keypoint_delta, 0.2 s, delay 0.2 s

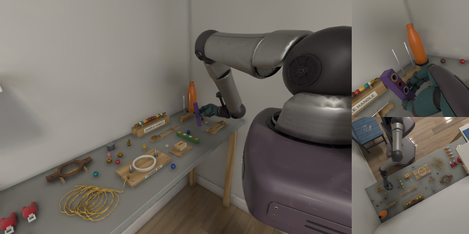R 117 361 881, -83 50 24, 20 -13 97, 15, tips 15 33 124, 23 63 125, 6 62 125, -10 40 59, -21 40 54. Base. Camera 468, -2 39 92, 100 5 0

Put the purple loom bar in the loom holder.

R496472491542551505528549476t502518494i500492498m500491496r500501499l500501498
